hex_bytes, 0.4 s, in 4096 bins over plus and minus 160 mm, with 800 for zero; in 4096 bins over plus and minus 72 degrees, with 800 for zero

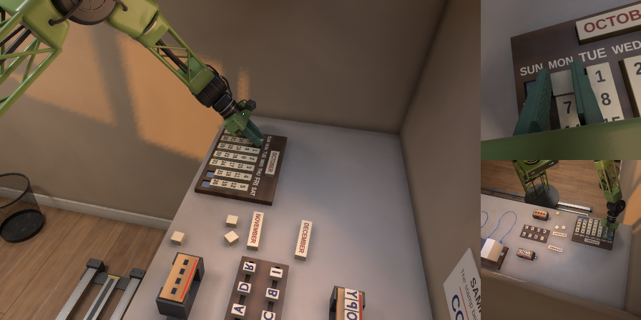R 71 669 891, 69 71 -17, -23 0 -97, 25. Base. Camera 702, 0 64 77, 100 0 0

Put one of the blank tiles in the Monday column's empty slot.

7DD7FF822800800800DC4800800800
